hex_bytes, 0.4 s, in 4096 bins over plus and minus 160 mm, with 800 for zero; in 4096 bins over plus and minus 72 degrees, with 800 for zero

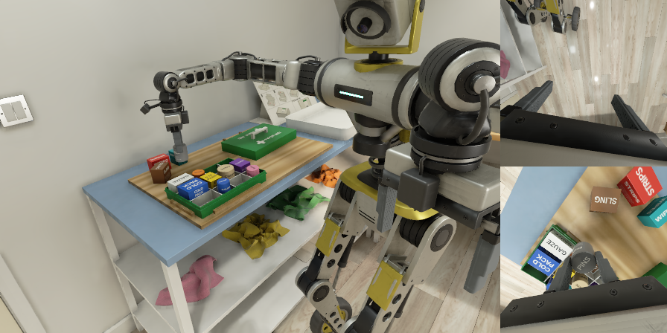R -264 357 919, 0 100 0, -18 0 98, 43. L 194 272 290, 0 100 0, 44 0 -90, 110. Base. Camera 519, -4 44 90, 100 9 0

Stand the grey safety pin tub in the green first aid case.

3149898238068028B2A11800800800800800800000800800800
